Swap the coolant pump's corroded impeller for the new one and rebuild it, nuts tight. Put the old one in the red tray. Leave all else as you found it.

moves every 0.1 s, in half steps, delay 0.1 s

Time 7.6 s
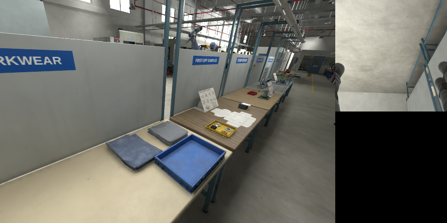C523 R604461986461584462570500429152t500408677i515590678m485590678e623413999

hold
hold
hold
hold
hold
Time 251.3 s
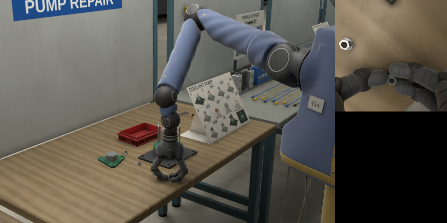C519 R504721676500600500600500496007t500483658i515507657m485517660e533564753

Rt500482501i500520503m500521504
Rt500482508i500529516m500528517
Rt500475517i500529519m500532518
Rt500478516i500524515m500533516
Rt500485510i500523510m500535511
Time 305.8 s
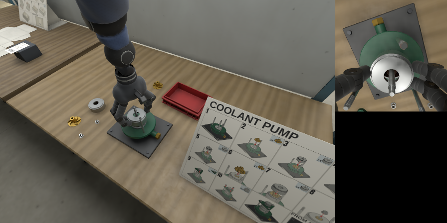C551 R469620348500600500420500441064t500456674i515542674m485543674e496453279

R500412498
R500424498
R498440500
R498466500
hold
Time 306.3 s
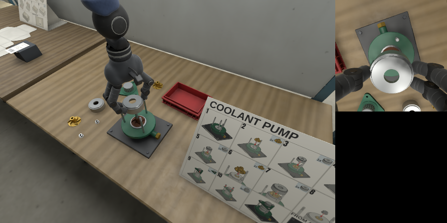C551 R469602348500600500420500441064t500456674i515542674m485542674e493441269

hold
hold
R485484513
R467474529
R447478551e498524548
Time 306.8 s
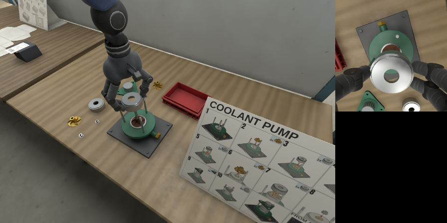C551 R468600349500600500420500440064t500456674i515542674m485542674e492440269

R434490566
R425498578
R423500577
R423504575
R425510574
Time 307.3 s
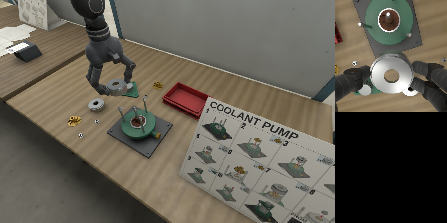C551 R448600370500600499420500441064t500456674i515542674m485542674e490450289

R427522572
R429532570
R432538568
R432542566
R432544566
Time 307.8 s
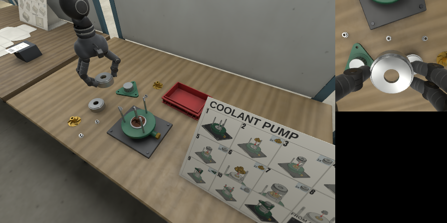C551 R432608387500600499420499441064t500456674i515542674m485542674e487465307

R434544564
R438542559
R443540555
R449548550
R456564544
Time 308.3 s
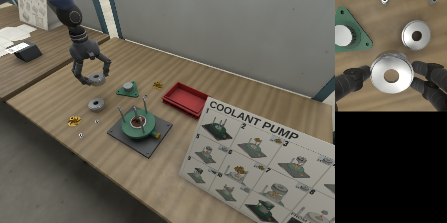C551 R416620404499600499420499440064t500456674i515542674m485542674e483493325

R467572531
R480566516
R491550505
R496538498
R498522496
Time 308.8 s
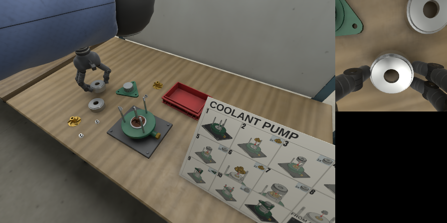C551 R410639410500600499420499440064t500456674i515542674m485542674e479523332

R500508496
hold
hold
hold
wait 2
R500494496
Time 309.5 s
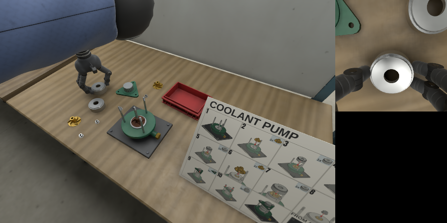C551 R410640410500600500420500440064t500456674i515542674m485542674e479523333

hold
hold
R498494496
R498496496
R500502498
R500506498
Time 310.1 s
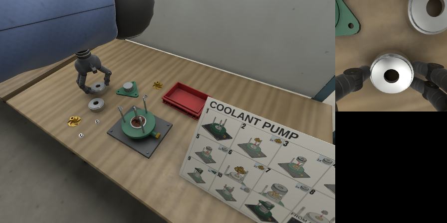C551 R410640410500600500420500440064t500456674i515542674m485542674e479523332

R500506498
R500494496
hold
hold
hold
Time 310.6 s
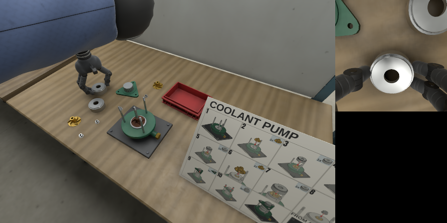C551 R410641410500600500420500440064t500456673i515542674m485542674e479523332

hold
hold
R498496498t500515497i500489498m500489498
Rt500506499i500496499m500496499
Rt500499501i500501501m500500501
Rt500498503i500502503m500502503
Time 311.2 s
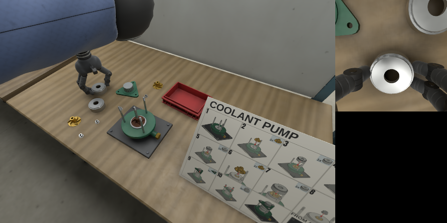C551 R410641410500600500420500440065t500456673i515543674m485543674e479524333

Rt500497503i500502504m500503504
Rt500497502i500503503m500503503
Rt500494501i500506502m500506501
Ri500506501m500505500
Rt500496500m500504500
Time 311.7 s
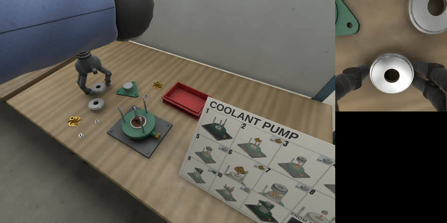C551 R410641410500600500420500440078t500449677i515549678m485549678e479524333

Rt500498500
hold
Rt500499500m500501500
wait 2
R500494496
R500480496
R500462498
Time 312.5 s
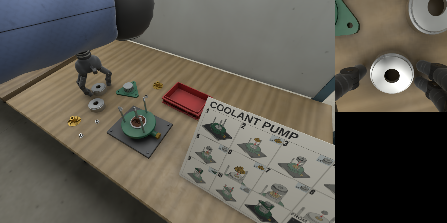C551 R410641410500600500420500440083t500446677i515552678m485552678e479524333

R500448498
R500446496
R500462498
R498482498
hold
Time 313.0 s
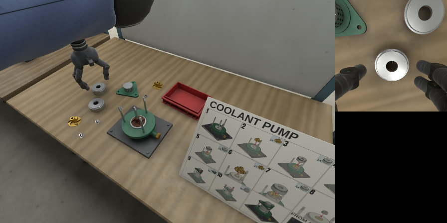C551 R410631410500600500420500440083t500446677i515552678m485552678e480517332

hold
R505476490t500503500i500497500m500497500
R514452481t500511493i500488491m500488491
R529440468t500512490i500488490m500488490e516408477
R540442455t500511487i500488484m500487484
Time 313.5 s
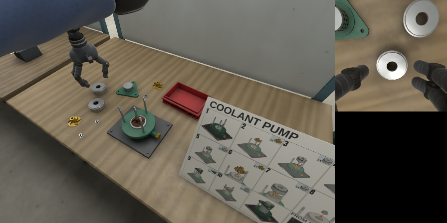C551 R413624407500600500420500440062t500456671i515541671m485541671e482506329

R551446446t500512488i500489489m500489489
R558448439i500490493m500489493
R562450435i500497498m500497498
R564450432t500503499i500496499m500496499
R564450432t500503500
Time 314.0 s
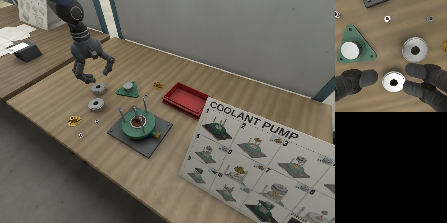C551 R426612393501600500420501440039t500469659i515530660m485529660e485478318

R564450432t500495504
R564452432t500503498i500494498m500494498
R567458430t500503498i500499500m500499500
R567466428t500507496i500497499m500498499
R569476426t500501500i500502501m500502501
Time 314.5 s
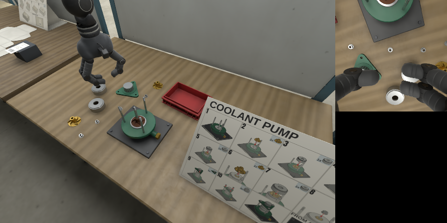C551 R443601376500600500420500440031t500471658i515525659m485525659e488455298

R571486424
R571492424
R569496424
R571498424e510478437
R560518435e514496457
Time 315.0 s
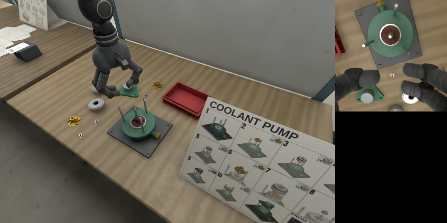C551 R463599355500600500420500441032t500472658i515526660m485526660e491441274

R545548452e517518491
R525578472e518542526
R511594489e518558548
R500590498500500498500e515560554
R496574500e512552549
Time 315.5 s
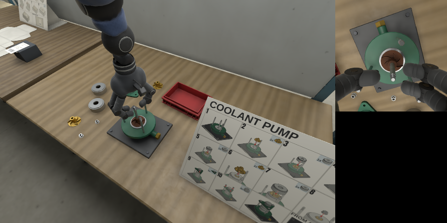C551 R470619348499600500420499441032t500472658i515526660m485526660e495450278

R496554498e509544539
R498540498
R498524498
R498510498
hold
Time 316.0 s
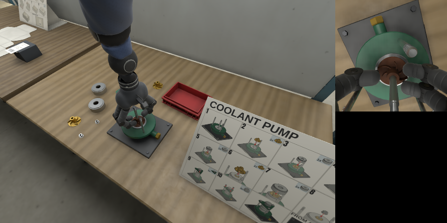C551 R470629348500600500420500441032t500472658i515526660m485526660e496456283

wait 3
R498498500
hold
R498498500
hold
hold
Rt500501500i500499500m500499500
Rt500505500i500495500m500495500
hold
Ri500495500m500495500
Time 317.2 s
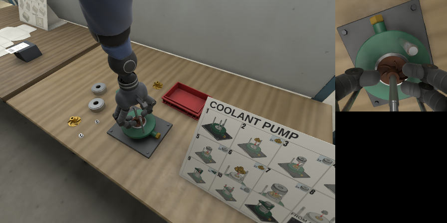C551 R470629348500600500420500441029t500474658i515525660m485525660e496457284

Rt500503500i500495500m500495500
Ri500495500m500495500
Rt500503500i500495500m500495500
Rt500503500i500495500m500495500
Rt500504500i500495500m500495500
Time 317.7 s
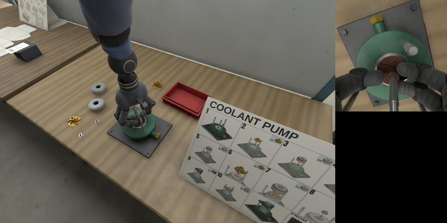C551 R470629348500600500420500441016t500479658i515517660m485517660e496457284

Rt500504500i500495500m500495500
Rt500504500i500501500m500500501
Rt500500499i500499499m500500499
Rt500501498i500497498m500498498
hold
Rt500502499m500497499
R498488498i500497499
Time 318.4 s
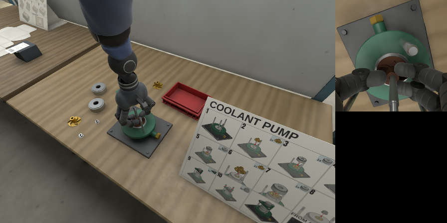C551 R470629348500600500420500441009t500482658i515514660m485513660e496457284

R498474498t500503499
R500458498i500497499
R500444498
R500428498m500497499
R498418500
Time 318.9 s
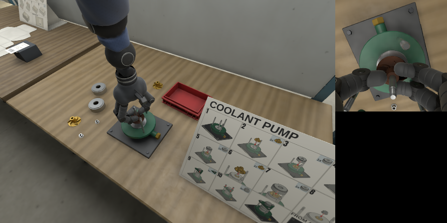C551 R470622348500600500420500441009t500482658i515514660m485513660e495452280

R500420498
R500432498e493474471
R500454500
R498480500
R498494500
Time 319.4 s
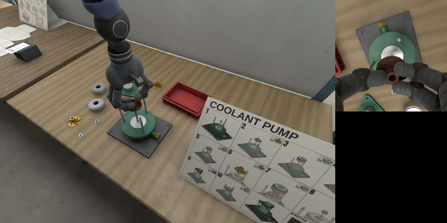C551 R470604348500600500420500441008t500482658i515513660m485513660e492442270

hold
hold
R506484503500504500500
R515466511500512500500
R538464529500530500500
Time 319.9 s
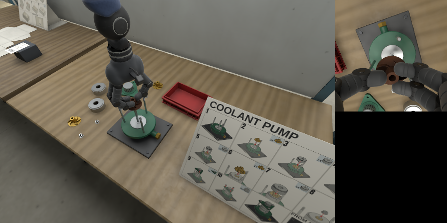C551 R470603348500600500419500441008t500482658i515513660m485513660e492441270

R562480548500548500500
R577494563500558500500
R582500568500562500500
R580504565500562500500
R581512564500562498500
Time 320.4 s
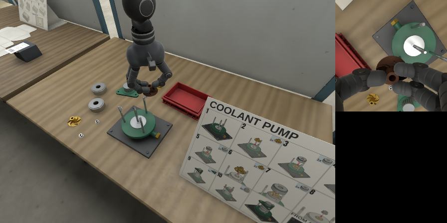C551 R486599362499600500402499479008t500482658i515513660m485513660e494445273

R575526559500558498500
R571542559500554498500
R565556554502550498500
R560566548502546498500
R551560541502540498500
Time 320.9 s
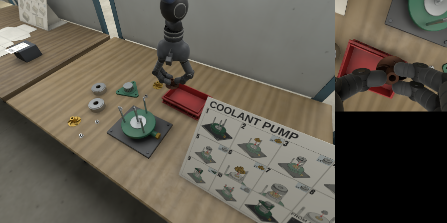C551 R506608378499600499405499531008t500482658i515513660m485513660e498460284

R541550532500532498500
R530536525500526496500
R522528518502520496500
R513514511502512498500
R506504503
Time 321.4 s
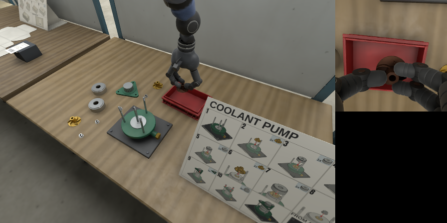C551 R517621387500600499417500556008t500482658i515513660m485512660e499473294

hold
hold
R500500496
R511522493
R521548488
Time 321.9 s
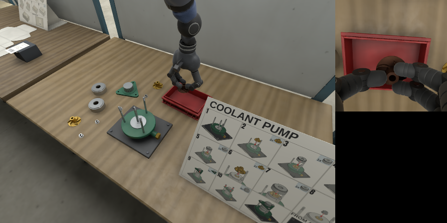C551 R518623387500600500418500558008t500482658i515513660m485513660e499475295

R519566492
R510570495
R502558496502500498500
R498542496
R498518496
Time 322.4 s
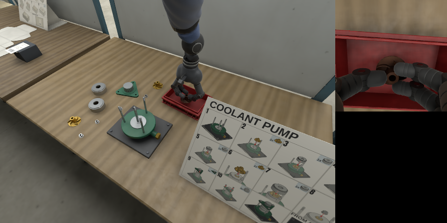C551 R521639386500600500418500558008t500482658i515513660m485512660e499483299

hold
hold
hold
R498498498
R498502498
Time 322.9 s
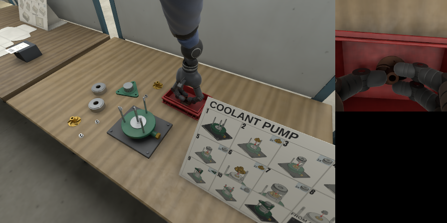C551 R521642385500600500418500558008t500482658i515513660m485512660e499484300

R498506498
R500508498e499526516
R500508498e499526514
R498496498e497512510
R500494498e495508514
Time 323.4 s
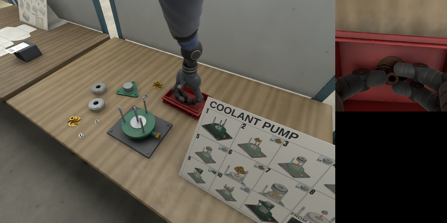C551 R521643385500600500418500558008t500482658i515513660m485512660e499486300

hold
Rt500502500m500497498
hold
hold
R498496498
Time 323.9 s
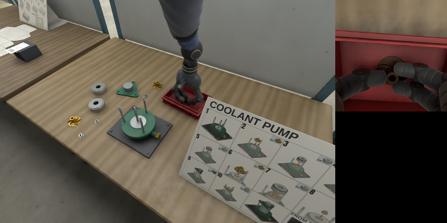C551 R521643386500600500418500558009t500482658i515513660m485512660e499485300

Rt500501500i500499500m500499500
Rt500499500i500501500m500501500
Rt500498500i500502500m500502500
Rt500496500i500504500m500504500
Rt500495500i500505500m500505500
Rt500490501i500512500m500513500
Rt500494500i500510500m500511500
Rm500507500
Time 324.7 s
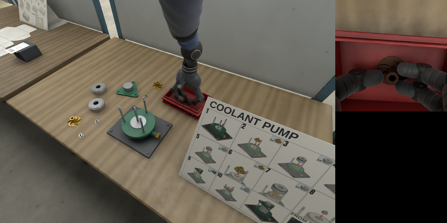C551 R521643386500600500418500558022t500475659i515520660m485519660e499485300

Ri500502500
hold
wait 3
R500494498
R498484498
R498470498
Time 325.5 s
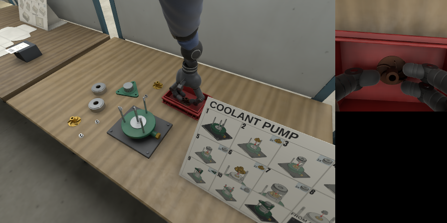C551 R521643386500600500418500558032t500472659i515527661m485526660e499485300

R498458498
R498450498
R498444498
R500436498
R500428498
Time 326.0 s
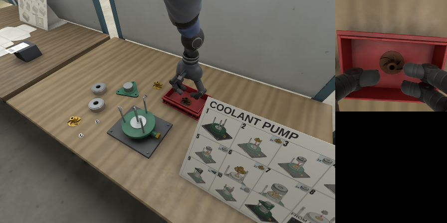C551 R521631385500600501418500558032t500472659i515527661m485526660e499479296

R500418498
R498404498
R498388498
R498382498
R498382498
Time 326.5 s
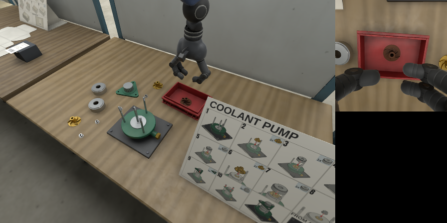C551 R521607386501600501418500558032t500472659i515527661m485526660e498467289

R498384498
R498386498
R498400498
R500414498e486478505
R498436500
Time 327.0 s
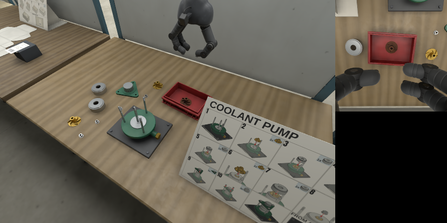C551 R521579385501600501418500558032t500472659i515527661m485526660e494452283

R498452500
R498472498
R500486498
hold
hold
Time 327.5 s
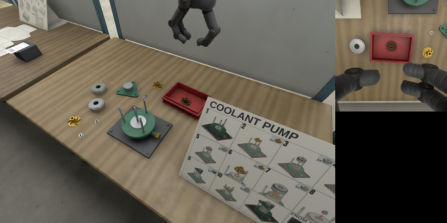C551 R521571386500600500418500558032t500472659i515527661m485526660e492448281

hold
B497496495
B493488484
B488480474
B483474465
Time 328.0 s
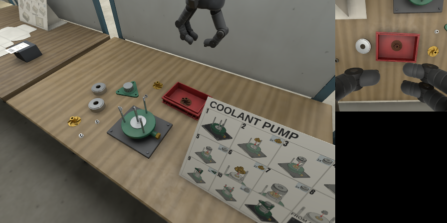C551 R530570381501600500420501560032t500472659i515527661m485526660e496448279

B480470460
B480469458
B481471460
R490492497 B484476467
B489483477
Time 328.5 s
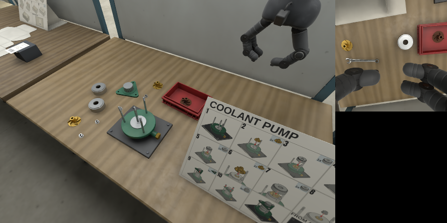C551 R575571354500600500429500571032t500472659i515527661m485526660e525448258

B495492488
hold
hold
hold
hold
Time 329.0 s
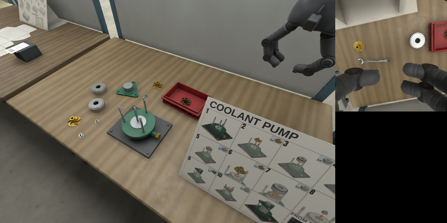C551 R582570348500600500432500573032t500472659i515527661m485526660e534447251

R513522487500484500500
R522542474500466500500
R531562465500448500500
R538572459500438500500
R542582456500434498500
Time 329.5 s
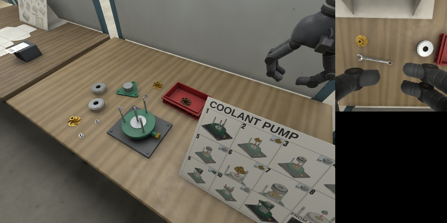C551 R588581343499600500414500551032t500472659i515527661m485526660e534449252

R542584454502432498500
R542586454502432498500
R542584454502432498500
R542584456500432498500
R542584456500432498500
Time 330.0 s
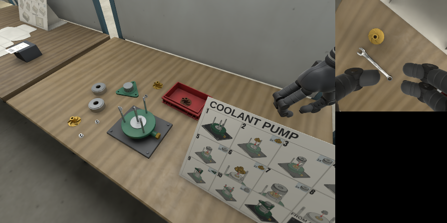C551 R600604331499600500400499492032t500472659i515527661m485526660e536454257

R540584457502436496500
R536582461502442496500
R527572470502456498500
R516562479500470498500
R509548491500484498500
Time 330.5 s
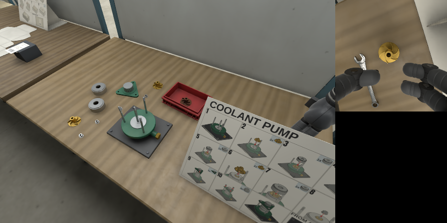C551 R610627322499600500418499443032t500472659i515527661m485526660e539466266

R503534494500492498500
R498518498
hold
hold
hold
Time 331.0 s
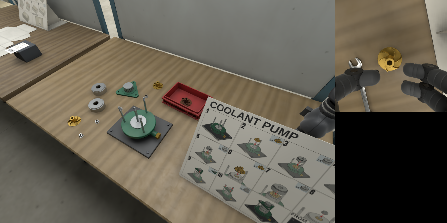C551 R610632321500600500420500440032t500472659i515527661m485526660e540470267

hold
hold
R500498498
hold
R500496498
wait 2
R506514497
